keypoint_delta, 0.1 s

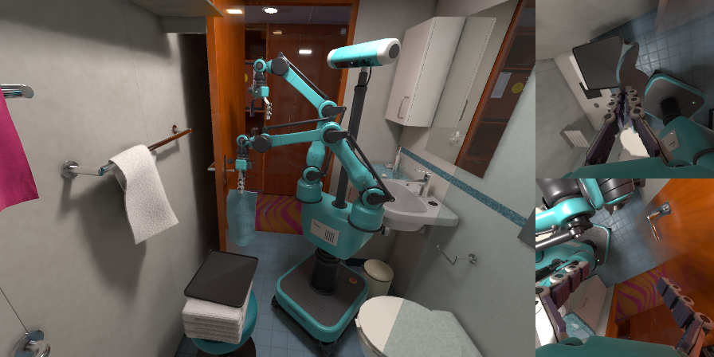R -38 179 1248, 0 100 0, -69 0 72, 116. L -124 522 1040, -5 97 -25, 20 26 95, 3. Camera 1479, 1 40 92, 100 -3 0

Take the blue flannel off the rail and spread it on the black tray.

R500500500500500500500500500 L500500500499499496501501504
